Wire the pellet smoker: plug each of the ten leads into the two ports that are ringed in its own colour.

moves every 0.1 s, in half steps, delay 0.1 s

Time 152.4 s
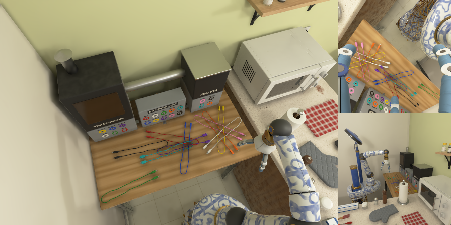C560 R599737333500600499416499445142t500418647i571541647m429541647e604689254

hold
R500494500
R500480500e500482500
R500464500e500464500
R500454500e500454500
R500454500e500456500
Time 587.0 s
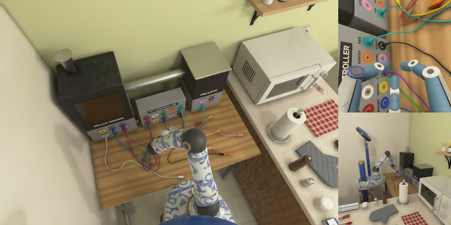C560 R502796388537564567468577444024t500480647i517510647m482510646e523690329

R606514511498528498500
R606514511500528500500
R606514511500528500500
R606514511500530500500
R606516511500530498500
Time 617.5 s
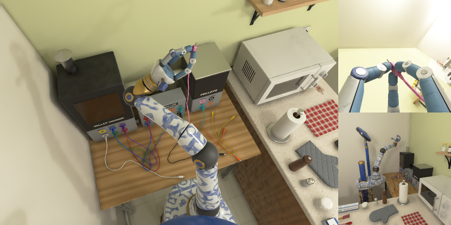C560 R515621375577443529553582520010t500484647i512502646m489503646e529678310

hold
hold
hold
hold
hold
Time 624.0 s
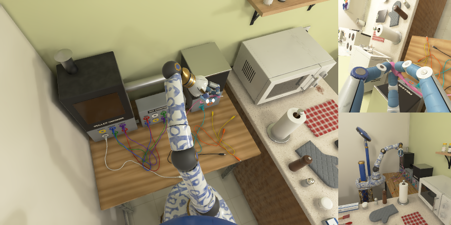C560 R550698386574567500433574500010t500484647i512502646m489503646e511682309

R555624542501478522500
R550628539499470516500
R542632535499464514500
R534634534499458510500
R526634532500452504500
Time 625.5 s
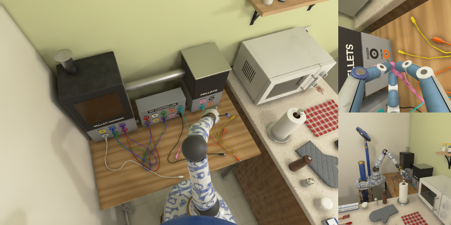C560 R565786412528573562469568434010t500484647i512502646m489503646e521684319

R481550543508446499500
R479544547508446501500
R479536549508446501500
R481530549508446501500
R481526543508450501500
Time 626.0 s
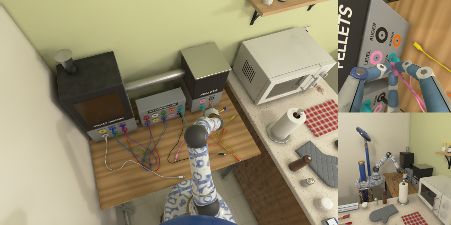C560 R560797425497568573502573432010t500484647i512502646m489503646e524695335

R484522537508458503500
R484516527506468502500
R489510519504476500500
R491506509502486500500
hold
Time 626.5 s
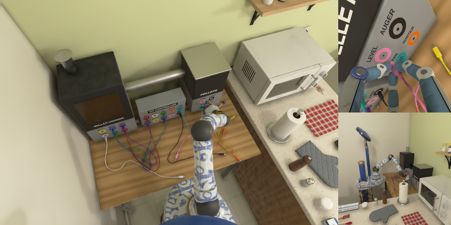C560 R556801433475564572521576439010t500484647i512502646m489503646e532704345

hold
hold
R498496506
R497494510
R495496512
R495500512
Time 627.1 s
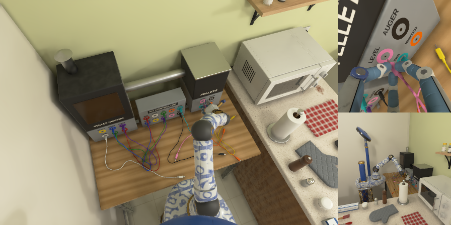C560 R556801434474564572521577439010t500484647i512502646m489503646e533705345

R495500510
R495500508
R495500508
R495500510
R497500512500498502500
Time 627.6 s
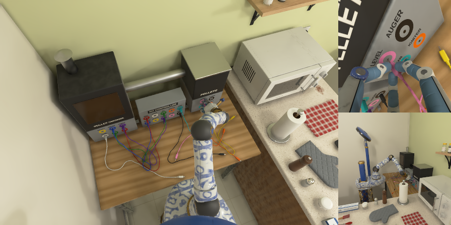C560 R555801437474564572521577439010t500484647i512502646m489502646e532706346

R497498512500496504500
R495498510500502500500
R493500508502508496500
hold
R498500506500498500500
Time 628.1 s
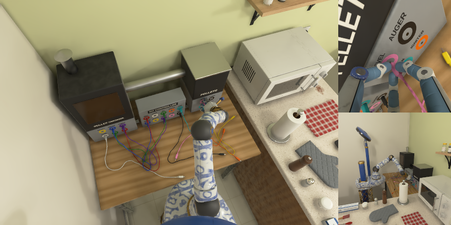C560 R554801438476564573521577439010t500484647i511504646m489504646e532706346

hold
R498502504500498502500
hold
hold
R498500504i488497495m511497495
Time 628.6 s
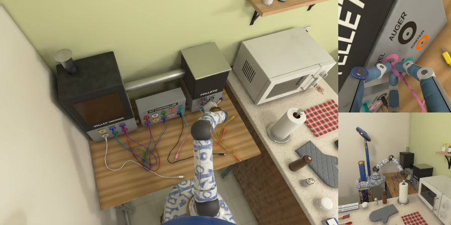C560 R554801439475564572521577439010t500484647i512504646m489504646e532706347

R498500502i496499498m504499498
Ri501500500m500501500
R498500502t500498500i501501500m499501500
R501500492t500497500i501501500m499501500
R505498480t500497500i501501500m498501500
R508496476t500497500i502502500m497502500
R505496480500498500500t500499500i502502499
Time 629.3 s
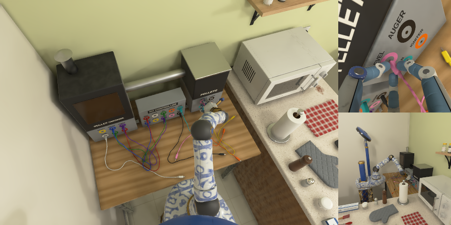C560 R554801437475564572521577439016t500482647i515505647m487505646e532705346

R503500488i502503500m497502500
Rm498503500
Ri500502500
Rm500502500
R500498500t500504500i497500500m503500500
Rt500506500i496498500m504498500
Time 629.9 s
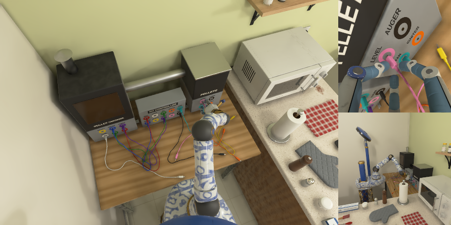C560 R555800434474564572521577440021t500481647i516508646m484509646e533704345

R498498500t500506500i496498500m504498500
R498498500t500506500i496498500m504498500
R498496500t500506500i496498500m504498500
Rt500506500i496498500m504498500
Rt500506500i497499500m504498500
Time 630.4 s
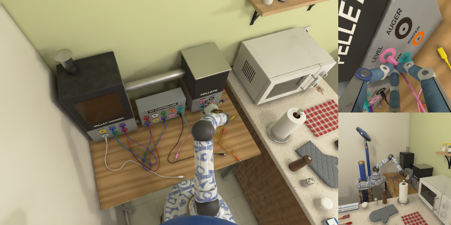C560 R555800434474564572521577440007t500491647i511506647m489506647e533704345

R500500502i500500499m504498500
R498500504m504497500
R498500506t500502499i499499499m503498499
R498500506t500507496i491495496m508495495
R497498508t500507496
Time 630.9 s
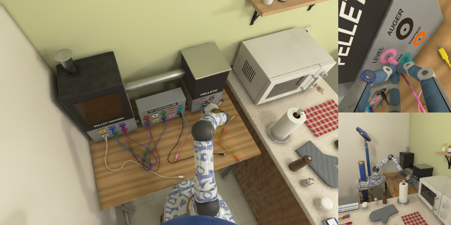C560 R555800435474564572521577440000t500495647i510506646m493504647e533704345

R495498510m506496496
R495498514
R495498516
R493498518
R491500517
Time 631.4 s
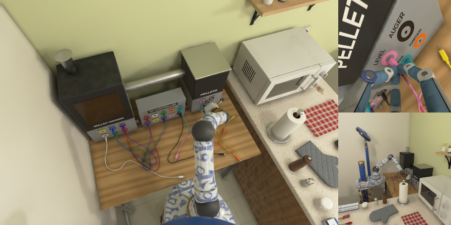C560 R555799436474564572521576439000t500498645i509508647m493506647e533704345

hold
hold
hold
R496500502t500502499i494493496m506494496
R496498496t500494500i500497498m499497498
R498498496t500485501i506501499m493502499
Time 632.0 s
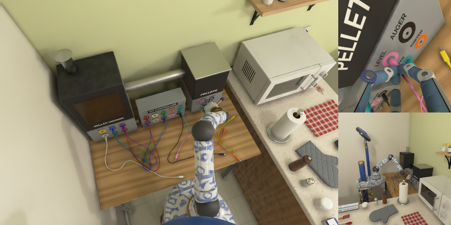C560 R555799436474565572521576439000t500498646i509508647m493507647e533704345

R498496494t500484501i508503500m491504500
R503488486i507503501
R505478478e495482486
R496472470502492500500
R480474463506482502500
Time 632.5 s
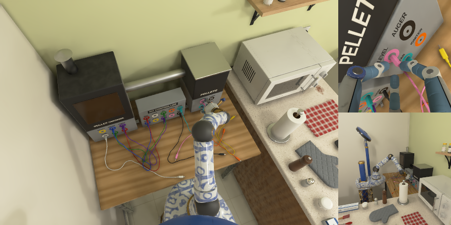C560 R555796434474564572521577440023t500480647i517510647m484510647e532701343

R467478458508472505500
R457484457510466505500
R449490457510464505500
R445496452508464507500
R445500450507462509500
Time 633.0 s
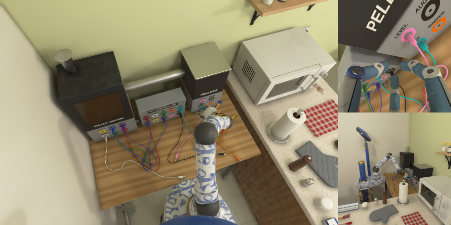C560 R545791423455558568532582452024t500480647i518510647m483510647e534697339

R445502450507462509500
R445504448505462508500
R445506446506462506500e499510510
R445508446504462506500
R445510444503462508500
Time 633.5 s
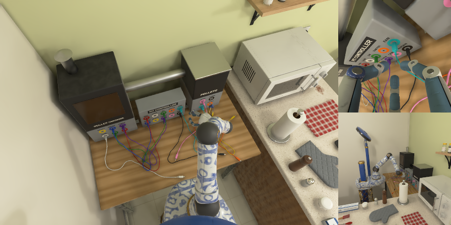C560 R530791409432550553540586470024t500480647i518510647m483510647e536697339

R451510445501462508500
R456510443502462506500
R456512443502460504500
R458512443502460504500
R461512447500462504500
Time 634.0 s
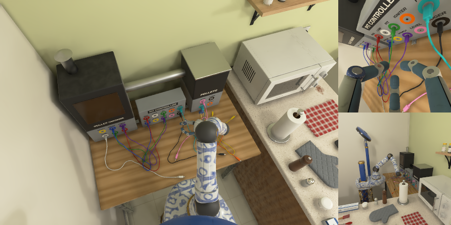C560 R516794393415545528543589486024t500480647i518510647m483510647e536700342

R465514448500462504500
R469514448500462502500e483518513
R473512450500462500500
R477514454500462500500
R483514457500462500500
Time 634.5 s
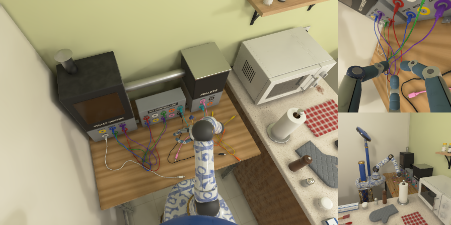C560 R507797378410543497543590502024t500480647i518510647m483510647e533704345

R486514461500462498500
R488514463500462496500
R492514469500462494500
R496516474502464494500
R499516478502464494500
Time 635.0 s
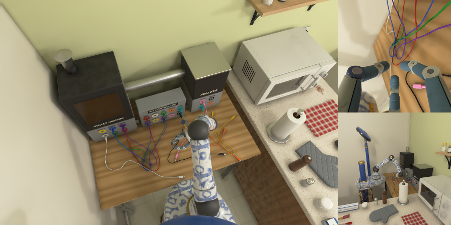C560 R504801367417546467542589517024t500480647i518510647m483510647e528708347

R503514484502464494500
R505516490504464494500
R506516496507464492500
R510516503507462492500e473524508
R511518509507464492500e473528510
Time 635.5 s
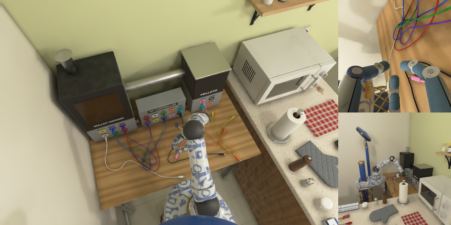C560 R505805363435552444539586534024t500480647i518510647m483510647e523712349

R513518515506464494500
R515518519508464495500
R516520527510464495500
R516522531510466495500
R516522533508470495500
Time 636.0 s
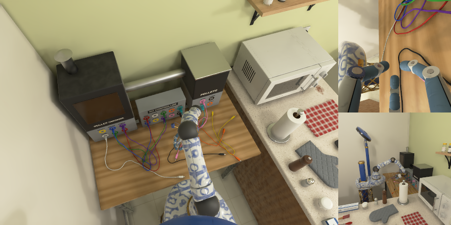C560 R510810367460559430529581552024t500480647i518510647m483510647e518720352

R514522529508474497500
R505524516506482498500
R496524504504492498500
R494516500
hold
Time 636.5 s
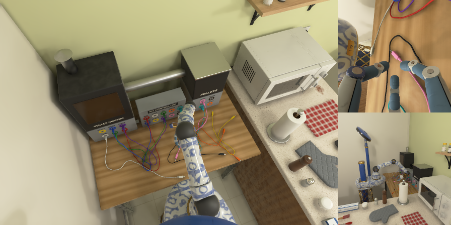C560 R513817372476564427520577561024t500480647i518510647m483510647e516728355

R500500500500500500500
hold
R500500498i499500500
R495502486
R492504471
R488508461
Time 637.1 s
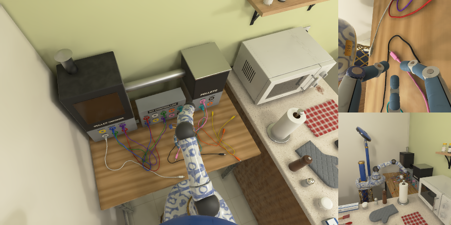C560 R512818371476564427520577561024t500480647i517510647m483510647e515727354

R489514457500498500500
R488518461
R490522469
R493528478
R495532484e488516501
